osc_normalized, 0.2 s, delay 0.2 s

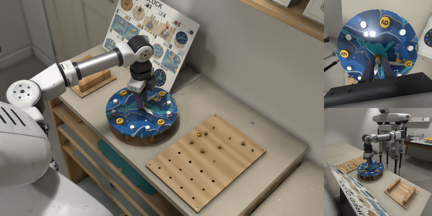R 769 158 87, 0 0 -100, 98 20 0, 24. Base. Camera 23 -420 1020, 58 39 -72, 57 -82 2

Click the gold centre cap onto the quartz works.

[0.057, -0.212, 0.034, -0.001, -0.004, 0.028, 0.56, 0.000, 0.000, 0.000]
